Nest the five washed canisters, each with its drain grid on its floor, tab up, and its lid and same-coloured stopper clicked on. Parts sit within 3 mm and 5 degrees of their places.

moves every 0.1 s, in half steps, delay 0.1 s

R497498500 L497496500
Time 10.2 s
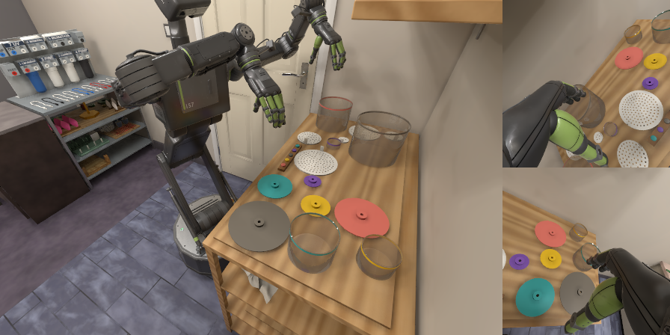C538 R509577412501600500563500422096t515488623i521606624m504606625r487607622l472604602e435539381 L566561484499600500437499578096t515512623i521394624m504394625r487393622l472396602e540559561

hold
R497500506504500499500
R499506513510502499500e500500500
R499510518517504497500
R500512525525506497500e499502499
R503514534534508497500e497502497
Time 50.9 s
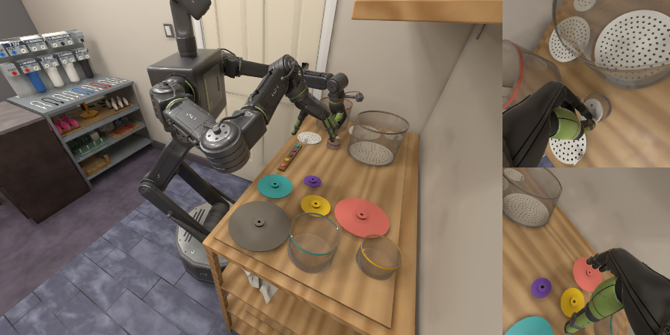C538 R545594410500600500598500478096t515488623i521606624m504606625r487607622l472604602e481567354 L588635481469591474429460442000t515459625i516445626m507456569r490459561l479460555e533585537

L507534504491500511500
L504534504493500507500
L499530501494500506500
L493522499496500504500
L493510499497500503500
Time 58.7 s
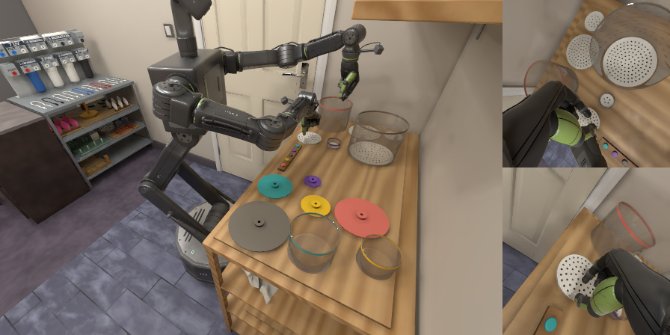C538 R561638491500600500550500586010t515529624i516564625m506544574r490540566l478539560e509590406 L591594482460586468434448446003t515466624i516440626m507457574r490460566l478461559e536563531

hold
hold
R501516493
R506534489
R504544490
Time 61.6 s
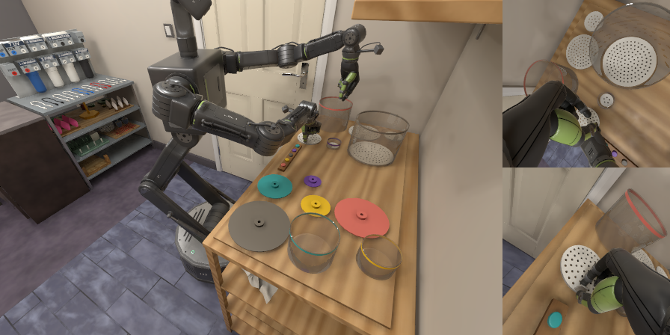C538 R562647489500600500550500586000t515535624i517555626m506544574r490540566l478539560e507595407 L591594482460586468434448446003t515466624i516440626m507457574r490460566l478461559e536563531

Rt500504500
Rt500501499i500499499
R496488499t500505498i501494498m500500498r500500498l501500499
R496470499t501509496i502490496m500500497r500500497l501500497
R499448499t501509497m500500497
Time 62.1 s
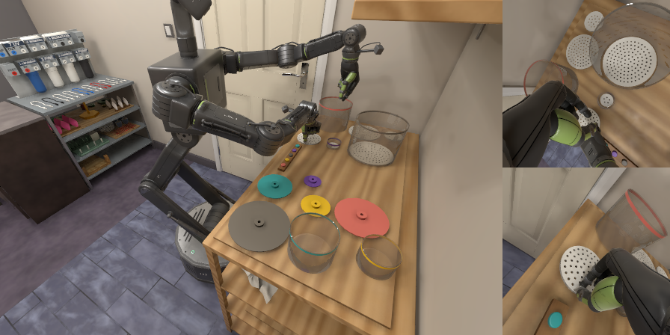C538 R562647489500600500550500586000t515537624i517552625m506544574r490540566l479539559e507595406 L591594482460586468434448446003t515466624i516440626m507457574r490460566l478461559e536564531

R499426499m500500497r500500497l501500497
R496416490m500500497r500500497
R493424467499500501500m500500497l500500498
R489442443m500500497r500500497l500500498e499468450
R488458425499500501500
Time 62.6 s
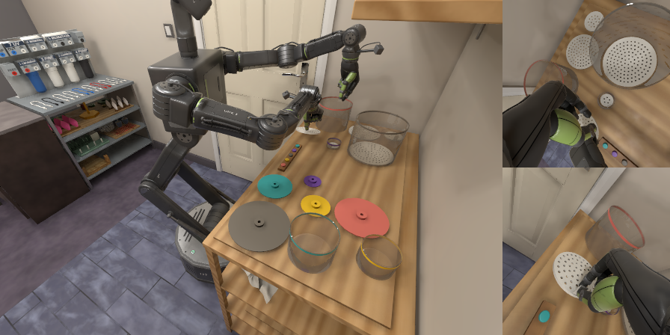C538 R561629486500600500550500586000t515538623i517551625m506544569r490540561l479540555e509586402 L591594482460586468434448446003t515466624i516440626m507457574r490460566l478461559e536563531

R488470414497500503500m500500497r500501497l500501498
R486478409497502503500
R485482411497502503500m500500497r500501498l500501498
R485484411496500501500
R486482412496500501500
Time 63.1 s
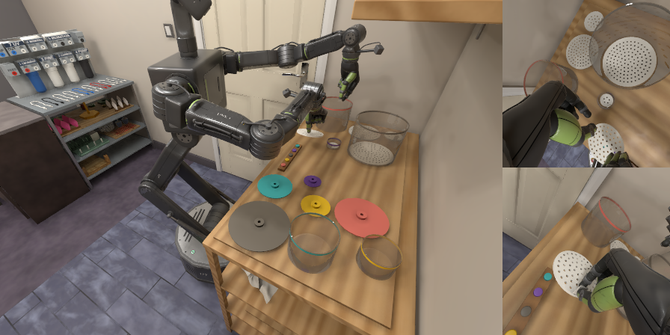C538 R558622464498600498551503586000t515538623i517551625m506544565r490541558l478541552e504583384 L591594482460586468434448446003t515466624i516440626m507457574r490460566l478461559e536564531

R485484411494502503500m500501499r500501499l500501499e469488443
R485484411496502504500e468484445
R486484412496502504500e465486448
R486484412r499502499e463492452
R486482412496502501500e462488453
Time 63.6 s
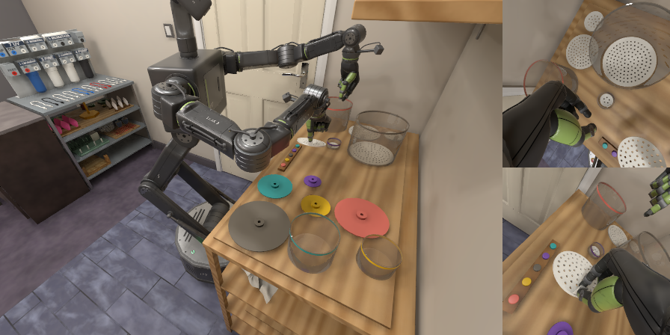C538 R554618440496600494552507585000t515538623i517551625m506545563r490542556l478542551e494580368 L591594482460586468434448446003t515466624i516440626m507457574r490460566l478461559e536564531

R486484412494502503500
R486482412494502503500
R486484412496502504500
R486486412496502504500
R486484412494502503500
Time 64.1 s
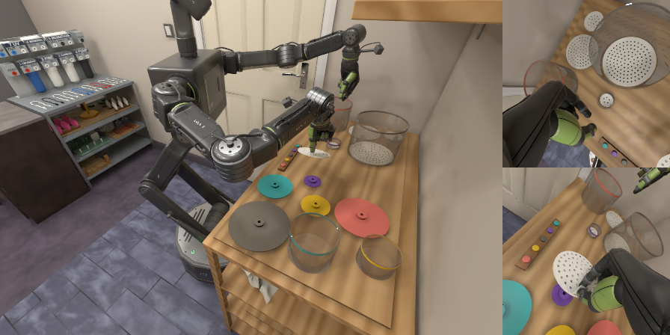C538 R550614416494599490554512584000t515538623i517551625m506545563r490543556l478542551e483577356 L591594482460586468434449446003t515466624i516440626m507457574r490460566l478461559e536564531

R486484412494502503500
R486484412494502503500
R488484414494502503500e472484480
R488484414494502503500e473480482
R486484412494502503500
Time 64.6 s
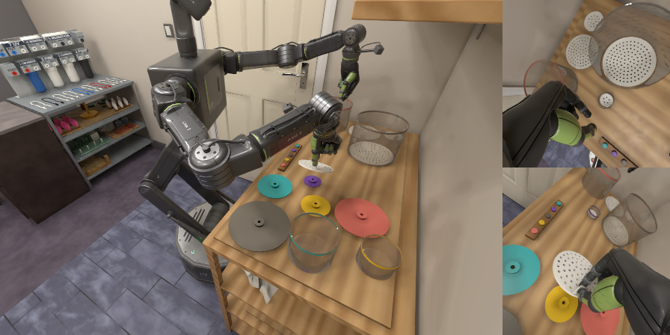C538 R546610392491599486555517582000t515538623i517551625m506545563r490543556l478542551e473574349 L591594482460586468434449446003t515466624i516440626m507457574r490460566l478461559e536563531

R486484412494502503500
R486482415496502504500
R486482415496502504500
R486482412496502501500
R488484414496502501500
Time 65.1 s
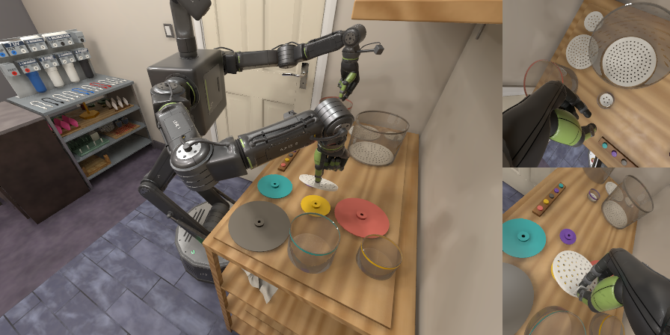C538 R542606368487598483556522580000t515538623i517551625m506545563r490543556l478542551e466571345 L591594482460586468434449446003t515466624i516440626m507457574r490460566l478461559e536564531

R486484415494502503500
R486484415
R486486415496500501500
R486488412496500501500e507482501
R486492415496502501500
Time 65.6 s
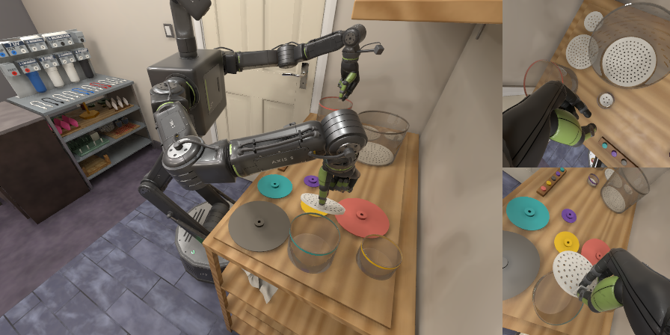C538 R538603345485597480556525579000t515538623i517551625m506545563r490543556l478542551e464569344 L591594482460586468434449446003t515466624i516440626m507457574r490460566l478461559e536564530

R488498422496502501500
R489508441496500501500t502508498
R493512462
R496506484
R497500500
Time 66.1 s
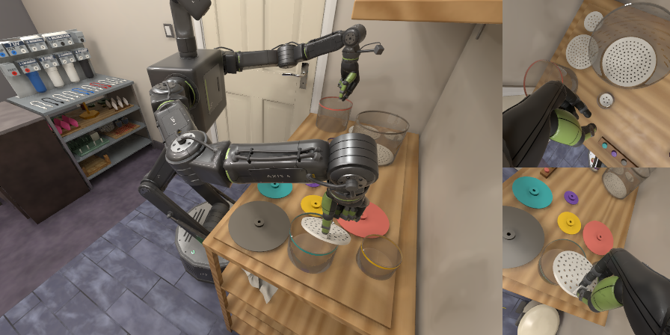C538 R535604326484596478556527578000t515538624i517551625m506545563r490543556l478542551e466567345 L591594482460586468434449446003t515466624i516440626m507457574r490460566l478461559e536564531

hold
hold
hold
hold
R500496506
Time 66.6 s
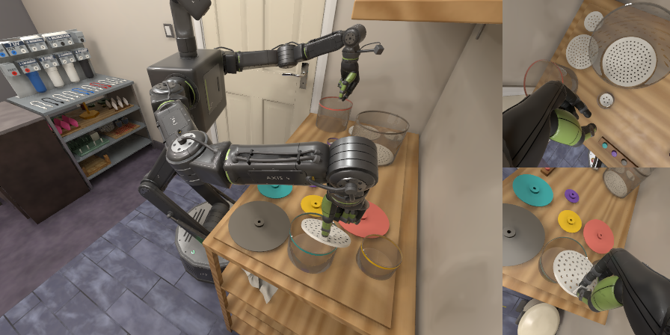C538 R535604326484596478556527578000t515538624i517551625m506545563r490543556l478542551e466567345 L591594482460586468434449446003t515466624i516440626m507457574r490460566l478461559e536564531

R499494507
hold
hold
hold
R491502514
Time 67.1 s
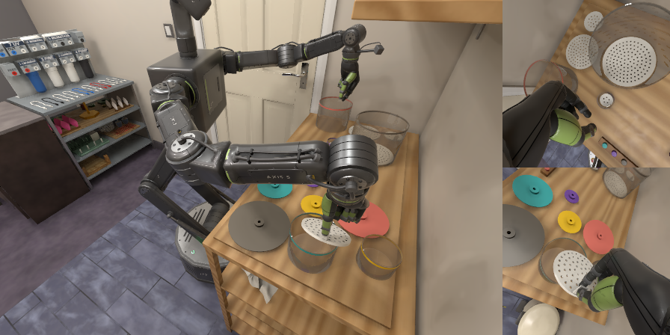C538 R535604326484596478556527578000t515538624i517551625m506545563r490543556l478542551e466567345 L591594482460586468434449446003t515466624i516440626m507457574r490460566l478461559e536564531

R484508524
R480510528
R483512528
R487520527
R493530524
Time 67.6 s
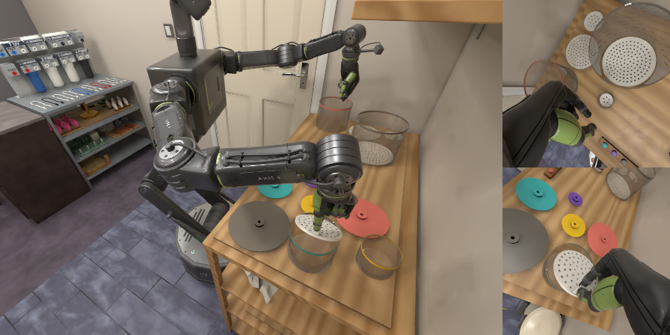C538 R532607332484596477556528578000t515538624i517551625m506545563r490543556l478542551e460569342 L590594482460586468434449446003t515466624i516440626m507457574r490460566l478461559e536564531

R499546521
R501560516
R503570511
R501572510500500500500e504516501
R501568510496500501500e503514503
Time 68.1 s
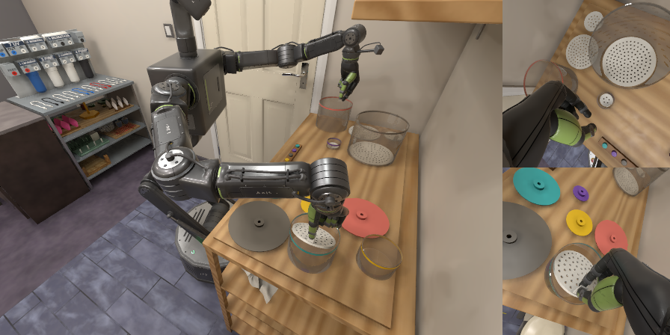C538 R532623335484596478556528578000t515538624i517551625m506545563r490543556l478542551e458575342 L591594482460586468434449446003t515466624i516440626m507457574r490460566l478461559e536563531

R499558507486500503500
R499544504477500506500
R496528499472502506500
R496516499475502506500
R494512500479500504500
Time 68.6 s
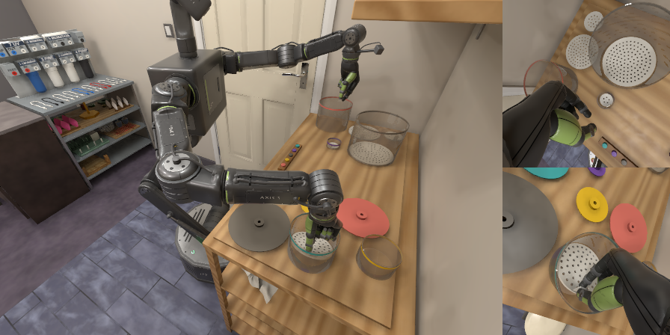C538 R532635335479590462555543571000t515538624i517551625m506545563r490543556l478542551e458577342 L591594482460586468434449446003t515466624i516440626m507457574r490460566l478461559e536564531

R496508499484500504500
R496508499486502503500t503509497i501492497
R497506500487502501500
R496508501489500503500
R494510500489500503500
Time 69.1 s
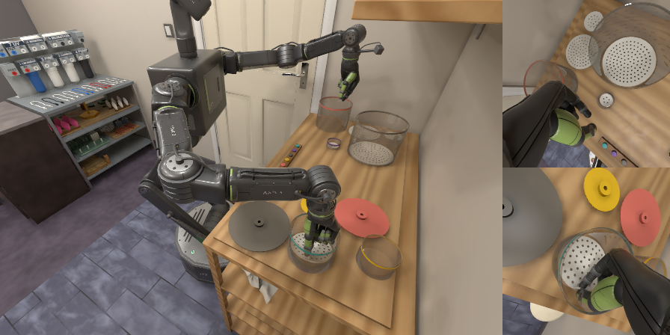C538 R531638334476583450554554564000t516537624i517551625m506545563r490543556l478542551e459578343 L591594482460586468434449446003t515466624i516440626m507457574r490460566l478461559e536564530

R494512497489502503500
R496506499492502503500
R499500501
Ri501494498
hold
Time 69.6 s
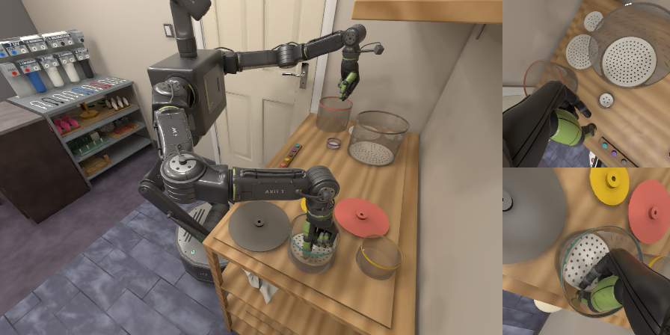C538 R531640333473579445553560560000t516536624i517550625m506545563r490543556l478542551e460578343 L591594482460586468434449446003t515466624i516440626m507457574r490460566l478461559e536564530

hold
hold
R497498500
R499498499
R499498499
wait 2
R497496500
hold
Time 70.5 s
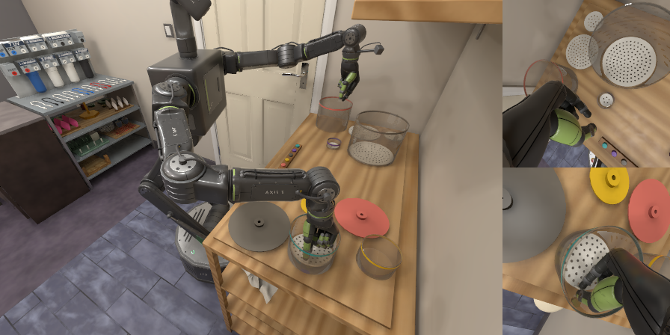C538 R531640332473579445553560560000t516536624i517550625m506545563r490543556l478542551e460578343 L591594482460586468434449446003t515466624i516440626m507457574r490460566l478461559e536564530

R497496500
R497498500
hold
hold
hold
Rt501505499i500497499
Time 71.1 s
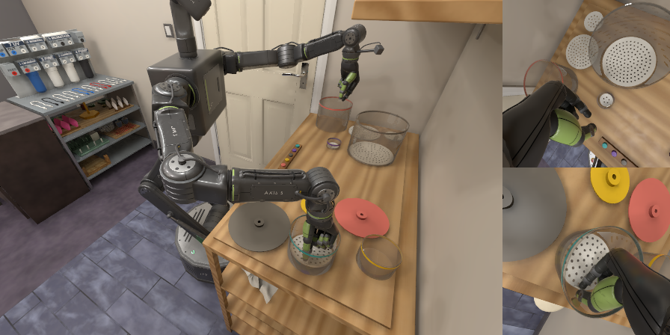C538 R530640332473579445553560560000t516536624i517550625m506545563r490543556l478542551e459578343 L591594482460586468434449446003t515466624i516440626m507457574r490460566l478461559e536564530

Rt500501500i500499500
Rt500498500i500502500
R499496501t501496500i500504500
Ri500505500
Rt500497500
